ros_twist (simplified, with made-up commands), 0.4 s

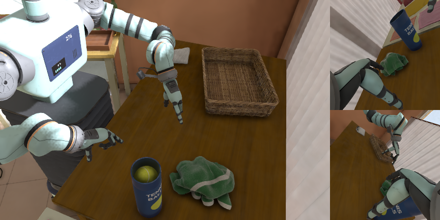R 394 -244 967, 8 12 -99, 61 78 14, 61, tips 13 -11 103, 13 89 104, 5 37 63. L 522 -21 949, 4 -3 -100, -78 63 -5, 60, tips 12 10 103, 13 -89 104, 5 -37 63. Base. Camera 688 -555 1514, -25 67 -70, 94 35 0

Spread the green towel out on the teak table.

right_twist: {linear: {x: 0.000, y: 0.001, z: 0.000}, angular: {x: 0.00, y: 0.00, z: 0.00}}
right_gripper: {position: 0.052}
right_thumb: {thumb_x: 0.000, thumb_y: 0.020, thumb_z: 0.002}
right_index: {index_x: 0.001, index_y: -0.021, index_z: 0.003}
right_middle: {middle_x: 0.000, middle_y: 0.000, middle_z: 0.000}
left_twist: {linear: {x: 0.009, y: -0.026, z: -0.021}, angular: {x: 0.00, y: 0.00, z: 0.00}}
left_gripper: {position: 0.049}
left_thumb: {thumb_x: 0.002, thumb_y: -0.020, thumb_z: 0.002}
left_index: {index_x: 0.000, index_y: 0.034, index_z: 0.001}
left_middle: {middle_x: 0.000, middle_y: 0.000, middle_z: 0.000}
cmd_vel: {linear: {x: 0.000, y: 0.000}, angular: {z: 0.000}}
